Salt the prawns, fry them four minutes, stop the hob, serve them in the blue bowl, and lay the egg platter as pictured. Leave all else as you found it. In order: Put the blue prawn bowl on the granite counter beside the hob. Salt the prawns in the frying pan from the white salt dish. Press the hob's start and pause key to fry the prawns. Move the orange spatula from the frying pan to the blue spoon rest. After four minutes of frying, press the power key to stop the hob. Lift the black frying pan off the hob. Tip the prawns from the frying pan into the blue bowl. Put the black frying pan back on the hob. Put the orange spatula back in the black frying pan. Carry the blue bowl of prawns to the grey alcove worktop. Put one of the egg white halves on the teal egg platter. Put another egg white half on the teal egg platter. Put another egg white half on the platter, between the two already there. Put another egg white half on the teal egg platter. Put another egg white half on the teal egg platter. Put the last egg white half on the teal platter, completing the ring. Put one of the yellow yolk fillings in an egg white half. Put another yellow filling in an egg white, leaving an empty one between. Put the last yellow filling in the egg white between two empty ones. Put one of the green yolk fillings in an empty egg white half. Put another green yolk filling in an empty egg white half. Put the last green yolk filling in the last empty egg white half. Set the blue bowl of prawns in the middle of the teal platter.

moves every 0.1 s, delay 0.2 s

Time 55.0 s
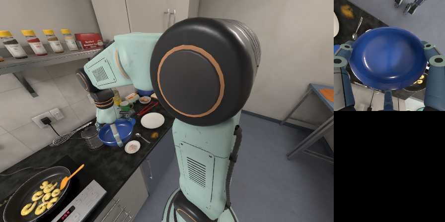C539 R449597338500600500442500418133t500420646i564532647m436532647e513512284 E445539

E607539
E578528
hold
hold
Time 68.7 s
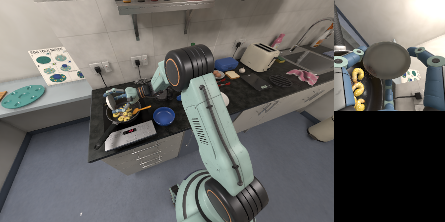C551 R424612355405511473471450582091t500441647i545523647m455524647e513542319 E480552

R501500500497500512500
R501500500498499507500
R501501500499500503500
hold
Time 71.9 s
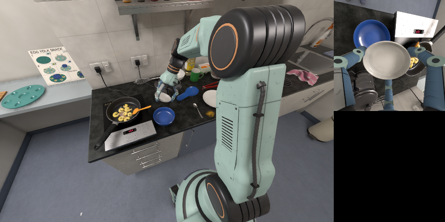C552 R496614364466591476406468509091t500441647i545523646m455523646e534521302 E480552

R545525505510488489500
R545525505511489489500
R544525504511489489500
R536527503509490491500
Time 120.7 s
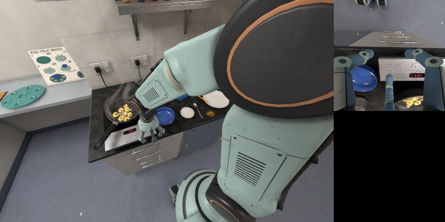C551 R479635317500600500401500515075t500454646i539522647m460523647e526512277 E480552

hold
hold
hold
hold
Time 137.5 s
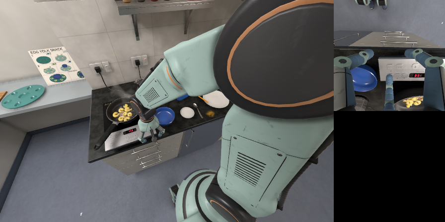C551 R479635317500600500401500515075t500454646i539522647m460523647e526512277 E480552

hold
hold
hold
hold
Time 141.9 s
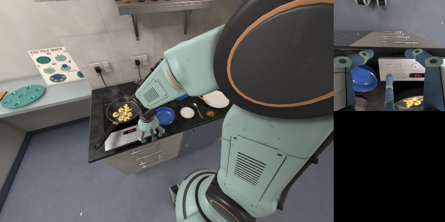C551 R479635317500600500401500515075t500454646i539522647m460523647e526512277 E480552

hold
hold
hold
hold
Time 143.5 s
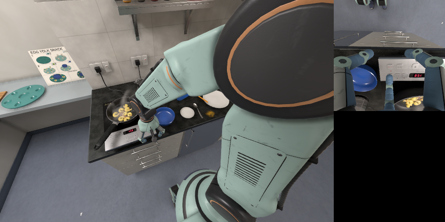C551 R479635317500600500401500515075t500454646i539522647m460523647e526512277 E480552

hold
hold
hold
hold
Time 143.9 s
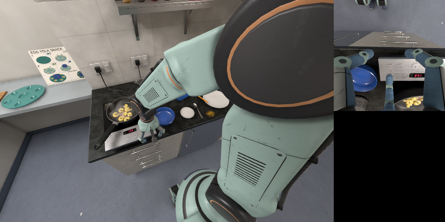C551 R479635317500600500401500515075t500454646i539522647m460523647e526512277 E480552

hold
hold
hold
hold
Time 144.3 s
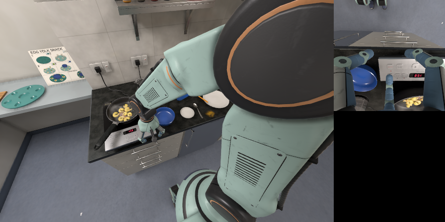C551 R479635317500600500401500515075t500454646i539522647m460523647e526512277 E480552

hold
hold
hold
hold
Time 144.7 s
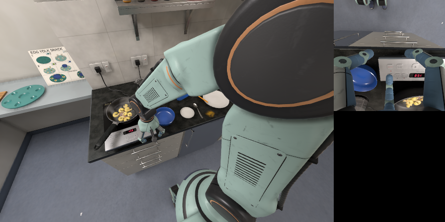C551 R479635317500600500401500515075t500454646i539522647m460523647e526512277 E480552

hold
hold
hold
hold
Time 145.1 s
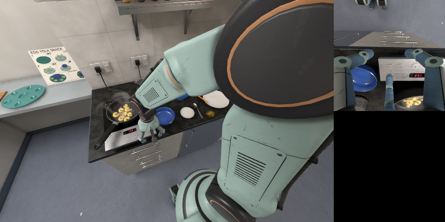C551 R479635317500600500401500515075t500454646i539522647m460523647e526512277 E480552

hold
hold
hold
hold
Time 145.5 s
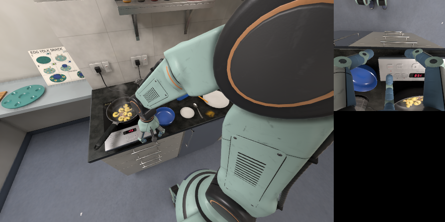C551 R479635317500600500401500515075t500454646i539522647m460523647e526512277 E480552

hold
hold
hold
hold
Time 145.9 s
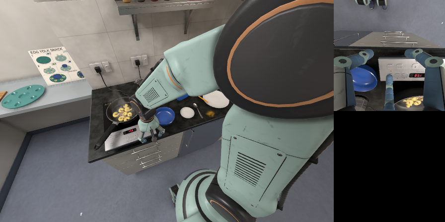C551 R479635317500600500401500515075t500454646i539522647m460523647e526512277 E480552

hold
hold
hold
hold
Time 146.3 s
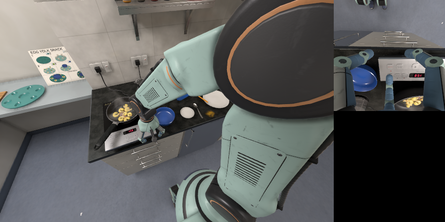C551 R479635317500600500401500515075t500454646i539522647m460523647e526512277 E480552

hold
hold
hold
hold
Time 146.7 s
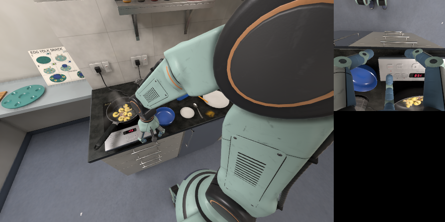C551 R479635317500600500401500515075t500454646i539522647m460523647e526512277 E480552

hold
hold
hold
hold
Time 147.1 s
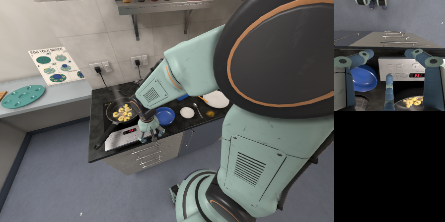C551 R479635317500600500401500515075t500454646i539522647m460523647e526512277 E480552

hold
hold
hold
hold
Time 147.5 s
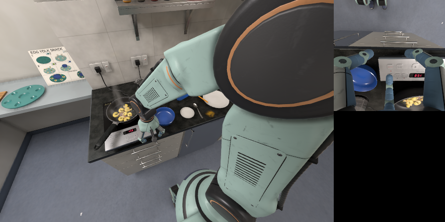C551 R479635317500600500401500515075t500454646i539522647m460523647e526512277 E480552

hold
hold
hold
hold
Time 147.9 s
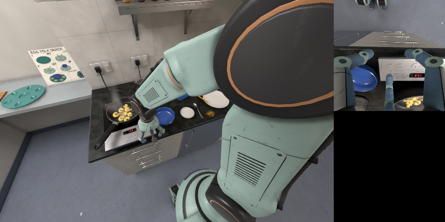C551 R479635317500600500401500515075t500454646i539522647m460523647e526512277 E480552

hold
hold
hold
hold
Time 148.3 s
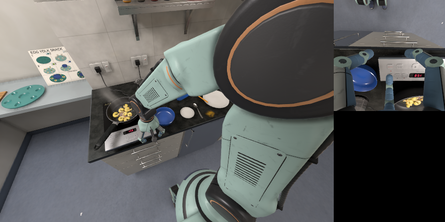C551 R479635317500600500401500515075t500454646i539522647m460523647e526512277 E480552

hold
hold
hold
hold
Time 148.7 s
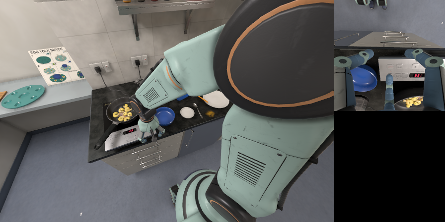C551 R479635317500600500401500515075t500454646i539522647m460523647e526512277 E480552

hold
hold
hold
hold
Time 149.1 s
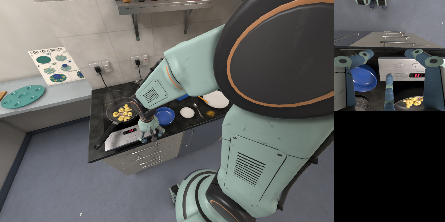C551 R479635317500600500401500515075t500454646i539522647m460523647e526512277 E480552

hold
hold
hold
hold
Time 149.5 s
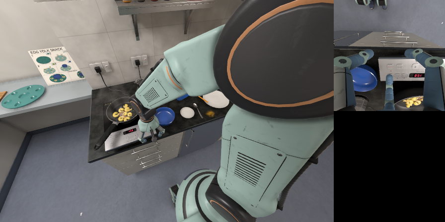C551 R479635317500600500401500515075t500454646i539522647m460523647e526512277 E480552

hold
hold
hold
hold
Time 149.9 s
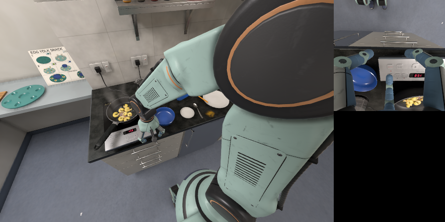C551 R479635317500600500401500515075t500454646i539522647m460523647e526512277 E480552

hold
hold
hold
hold
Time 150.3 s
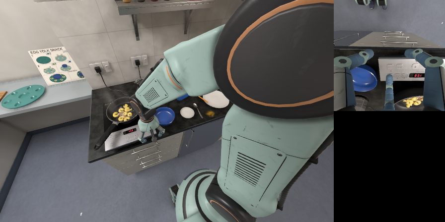C551 R479635317500600500401500515075t500454646i539522647m460523647e526512277 E480552

hold
hold
hold
hold
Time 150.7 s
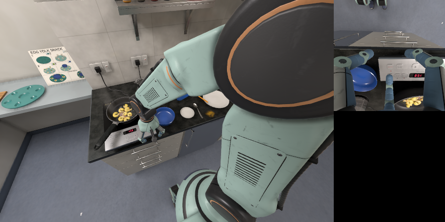C551 R479635317500600500401500515075t500454646i539522647m460523647e526512277 E480552

hold
hold
hold
hold
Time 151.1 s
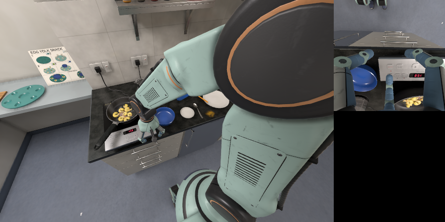C551 R479635317500600500401500515075t500454646i539522647m460523647e526512277 E480552

hold
hold
hold
hold
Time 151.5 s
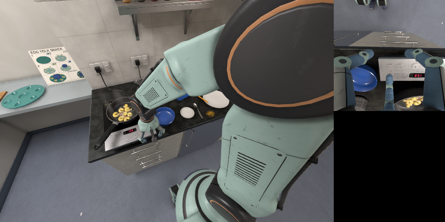C551 R479635317500600500401500515075t500454646i539522647m460523647e526512277 E480552

hold
hold
hold
hold
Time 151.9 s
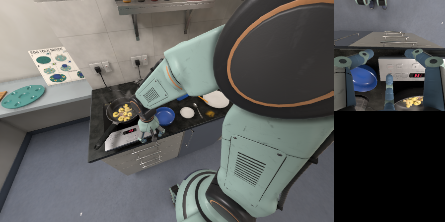C551 R479635317500600500401500515075t500454646i539522647m460523647e526512277 E480552

hold
hold
hold
hold
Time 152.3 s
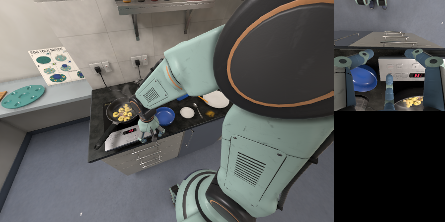C551 R479635317500600500401500515075t500454646i539522647m460523647e526512277 E480552

hold
hold
hold
hold
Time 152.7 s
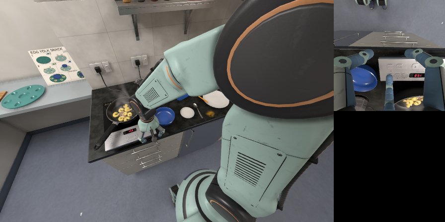C551 R479635317500600500401500515075t500454646i539522647m460523647e526512277 E480552

hold
hold
hold
hold
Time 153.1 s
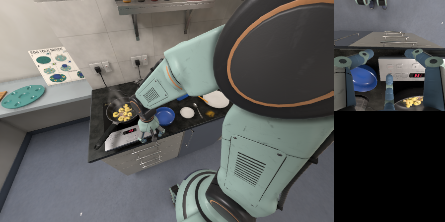C551 R479635317500600500401500515075t500454646i539522647m460523647e526512277 E480552

hold
hold
hold
hold
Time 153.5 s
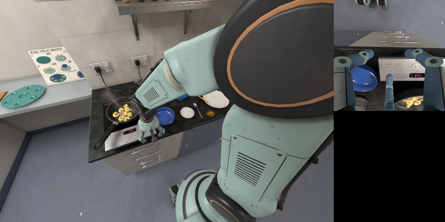C551 R479635317500600500401500515075t500454646i539522647m460523647e526512277 E480552

hold
hold
hold
hold
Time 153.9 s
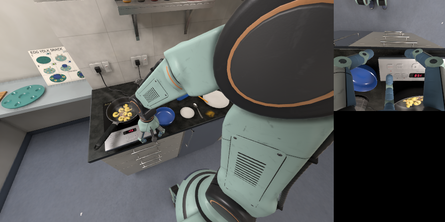C551 R479635317500600500401500515075t500454646i539522647m460523647e526512277 E480552

hold
hold
hold
hold
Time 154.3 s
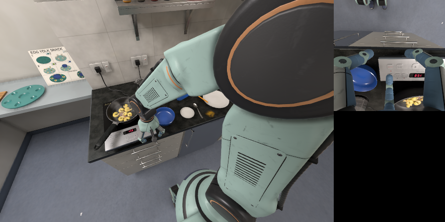C551 R479635317500600500401500515075t500454646i539522647m460523647e526512277 E480552

hold
hold
hold
hold
